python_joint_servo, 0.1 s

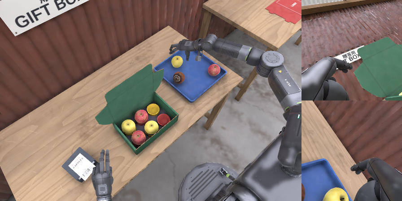R joints 95 34 -98 52 100 -32 -15, 748 -249 934, 29 1 -96, 85 47 26, 96, tips 15 -10 124, 24 102 125, 6 103 125, -10 40 66, -21 39 60. L joints -6 52 22 90 -23 47 84, 481 439 970, 78 -51 -37, -31 21 -93, 96, tips 15 12 123, 24 -105 124, 6 -106 125, -10 -40 67, -21 -39 60. Torso joints 248. Camera 177 418 1855, 41 -31 -86, -64 -77 -2
right.servo_j([1.661, 0.589, -1.707, 0.911, 1.738, -0.557, -0.261])
right.gripper.move(0.096)
right.move_thumb(0.015, -0.010, 0.124)
right.move_index(0.024, 0.102, 0.125)
right.move_middle(0.006, 0.103, 0.125)
right.move_ring(-0.010, 0.040, 0.066)
right.move_little(-0.021, 0.039, 0.060)
left.servo_j([-0.107, 0.901, 0.380, 1.564, -0.404, 0.820, 1.468])
left.gripper.move(0.096)
left.move_thumb(0.015, 0.012, 0.123)
left.move_index(0.024, -0.105, 0.124)
left.move_middle(0.006, -0.106, 0.125)
left.move_ring(-0.010, -0.040, 0.067)
left.move_little(-0.021, -0.039, 0.060)
torso.move(0.248)

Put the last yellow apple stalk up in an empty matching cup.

right.servo_j([1.620, 0.531, -1.658, 0.760, 1.772, -0.558, -0.377])
right.move_index(0.024, 0.104, 0.125)
left.servo_j([-0.108, 0.900, 0.382, 1.564, -0.404, 0.822, 1.468])
left.move_index(0.023, -0.106, 0.124)
left.move_ring(-0.010, -0.040, 0.066)
